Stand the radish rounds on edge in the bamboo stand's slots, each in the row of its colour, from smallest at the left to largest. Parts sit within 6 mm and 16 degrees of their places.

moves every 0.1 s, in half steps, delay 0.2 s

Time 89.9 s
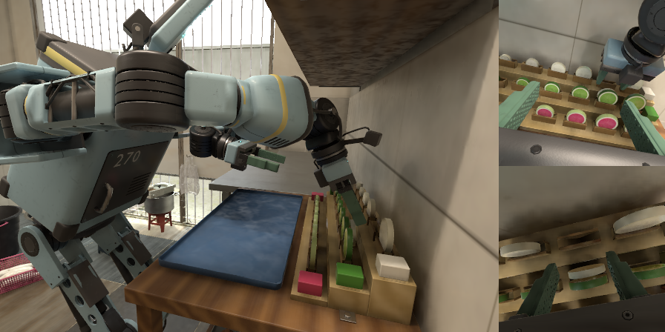C511 R555552380545589487473500404059e465495348 L519530414594521474473500404100e507498491

R498502499
R498510499
R498522499
R500528500
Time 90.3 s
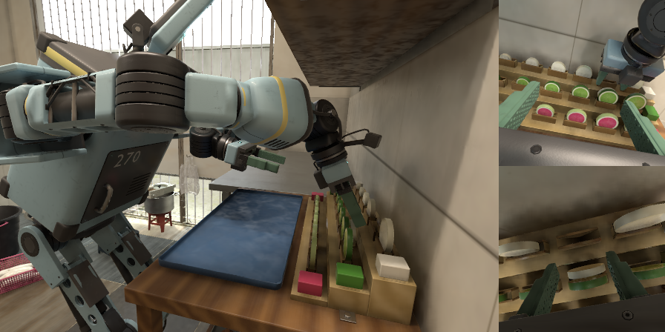C511 R555553380545588487473500404059e465495348 L519530414594521474473500404100e507498491

R500528500
R500524500
R500520500
R500514500
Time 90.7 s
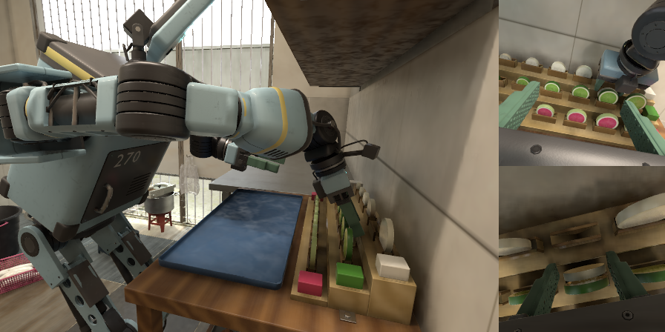C511 R555558380545588487473500404059e465498348 L519530414594521474473500404100e507498491

R500508500
R500504500500500500491
hold
hold
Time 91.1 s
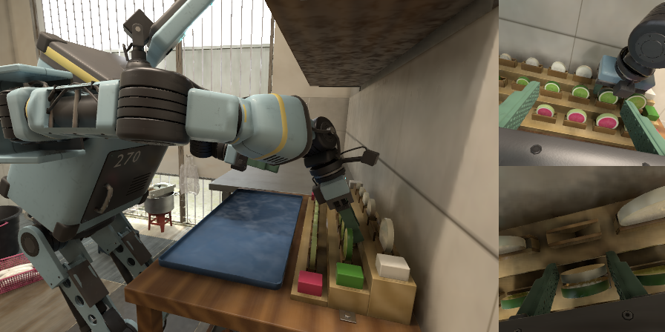C511 R555561380545588487473500404059e465499348 L519530414594521474473500404100e507498491

hold
hold
R500494500
R500486500
R500470500
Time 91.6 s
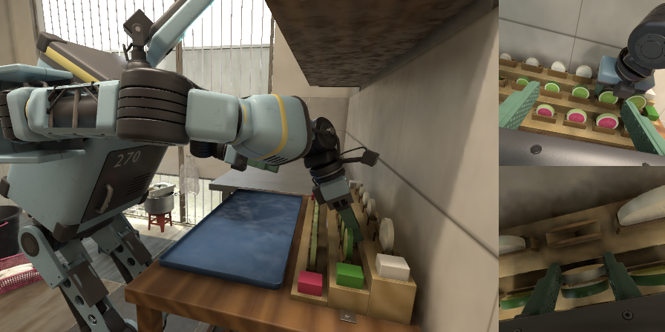C511 R555561380545588487473500404051e465499348 L519530414594521474473500404100e507498491

R500458500
R507450498
R514448496
R523458493
